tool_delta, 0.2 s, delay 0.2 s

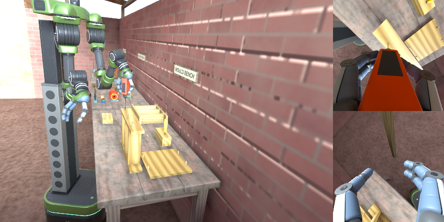R -414 386 936, -17 80 -58, -90 11 42, 70, tips 0 -44 146, 12 42 147, -12 43 147. L -243 338 1361, 1 100 -2, 90 -2 -44, 35, tips 0 25 144, 12 -27 145, -12 -27 146. Base. Camera 745, 3 31 95, 100 -8 0

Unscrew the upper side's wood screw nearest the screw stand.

R500499501500500500501t500500500i500500500m500500500 L501499511501500499485t500468485i500526492m500528491
